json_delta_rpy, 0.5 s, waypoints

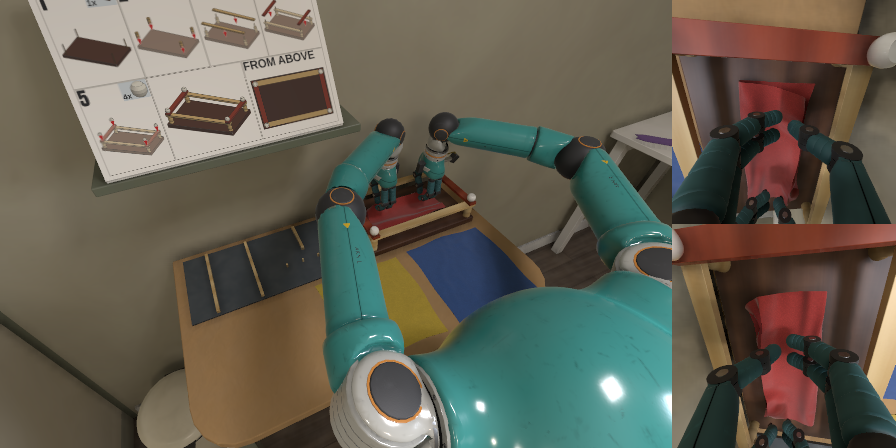R 631 -194 74, 15 -1 -99, -99 -6 -15, 5, tips 0 -12 145, 12 11 146, -12 10 147. L 636 -54 77, 9 0 -100, 99 5 9, 6, tips 0 13 145, 12 -10 146, -12 -12 146. Base. Camera -29 322 719, 68 -24 -69, -36 -93 -3

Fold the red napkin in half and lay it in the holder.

{"right": {"position": {"x": 5.3, "y": 8.3, "z": -20.0}, "rotation": {"roll": -0.8, "pitch": 8.1, "yaw": 0.0}, "grip": 0.00, "thumb": {"thumb_x": 0.0, "thumb_y": 11.5, "thumb_z": -5.3}, "index": {"index_x": 0.0, "index_y": -9.2, "index_z": -4.2}, "middle": {"middle_x": 0.0, "middle_y": -10.1, "middle_z": -4.3}}, "left": {"position": {"x": -6.0, "y": -4.4, "z": -22.3}, "rotation": {"roll": -0.3, "pitch": 4.2, "yaw": 0.0}, "grip": 0.02, "thumb": {"thumb_x": 0.0, "thumb_y": -2.2, "thumb_z": 1.0}, "index": {"index_x": 0.0, "index_y": 0.3, "index_z": 0.0}, "middle": {"middle_x": 0.0, "middle_y": 2.0, "middle_z": 0.8}}, "base": {"forward": -0.1, "left": 0.0, "turn_left": 0.0}}
